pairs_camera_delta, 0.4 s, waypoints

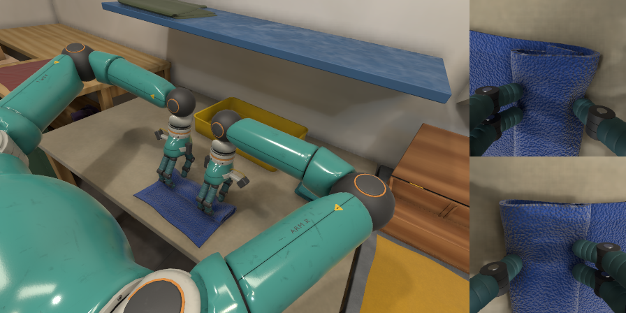R -55 127 657, -16 83 53, -54 37 -75, 43, tips 0 -31 146, 12 29 146, -12 29 146. L -172 63 716, -17 84 52, 53 -37 76, 42, tips 0 30 145, 12 -29 146, -12 -29 147. Base. Camera 1342, 10 -77 -62

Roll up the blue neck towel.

R: position x=+12 y=-17 z=+7 rotation rx=-0.2 ry=-0.1 rz=+0.1 grip=-1 thumb thumb_x=+0 thumb_y=+0 thumb_z=+1 index index_x=+0 index_y=+0 index_z=+0 middle middle_x=+0 middle_y=+0 middle_z=+0 | L: position x=+11 y=-17 z=+7 grip=-1 thumb thumb_x=+0 thumb_y=+0 thumb_z=+0 index index_x=+0 index_y=-1 index_z=+0 middle middle_x=+0 middle_y=-1 middle_z=-1 | base forward=+0 left=+0 turn_left=+0.0
